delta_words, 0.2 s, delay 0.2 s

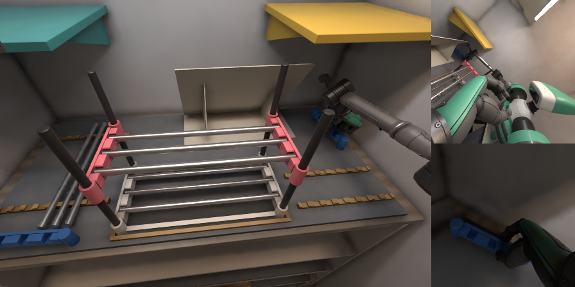R 444 460 559, -2 98 19, 99 -1 12, 18, tips 15 29 124, 24 61 126, 7 62 125, -10 40 61, -21 41 55. L -249 54 164, 59 -3 -80, -80 -4 -59, 27, tips 15 -26 125, 24 -68 126, 6 -68 126, -10 -41 66, -21 -39 60. Base. Head -6 40. Camera 506, 0 69 72, 100 -1 0

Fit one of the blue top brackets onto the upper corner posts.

R up 15 close 15t502518494i498489497m500492497r500501496l500500497 L right 0 close 1t500500500m500499500r500500499l500500500
